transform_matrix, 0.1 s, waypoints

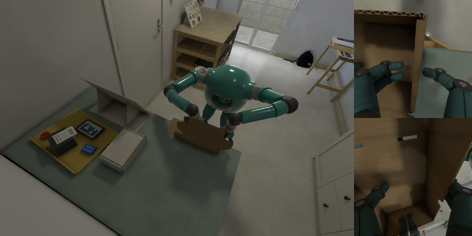R 510 -32 885, -24 33 -91, -96 2 27, 100, tips 0 -59 145, 12 59 147, -12 58 146. L 542 111 885, 7 -8 -99, -3 100 -8, 34, tips 0 26 130, 12 -24 131, -12 -24 131. Base. Camera 1229 69 1794, -61 -25 -75, -45 89 7
right matrix: -0.109 -0.963 -0.245 0.510 -0.944 0.023 0.329 -0.032 -0.312 0.267 -0.912 0.885; gripper: 0.100; thumb: 0.000 -0.059 0.145; index: 0.012 0.059 0.147; middle: -0.012 0.058 0.146
left matrix: -0.997 -0.027 0.074 0.542 -0.033 0.997 -0.076 0.111 -0.071 -0.078 -0.994 0.885; gripper: 0.034; thumb: 0.000 0.026 0.130; index: 0.012 -0.024 0.131; middle: -0.012 -0.024 0.131
base: 0.000 0.000 0.000

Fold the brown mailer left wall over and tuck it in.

right matrix: -0.119 -0.952 -0.282 0.509 -0.948 0.025 0.317 -0.032 -0.294 0.305 -0.906 0.873; gripper: 0.097; thumb: 0.000 -0.058 0.146; index: 0.012 0.058 0.147; middle: -0.012 0.056 0.147
left matrix: -0.997 -0.028 0.072 0.542 -0.033 0.996 -0.079 0.111 -0.069 -0.081 -0.994 0.887; gripper: 0.036; thumb: 0.000 0.027 0.130; index: 0.012 -0.026 0.131; middle: -0.012 -0.026 0.131
base: 0.001 0.000 0.000
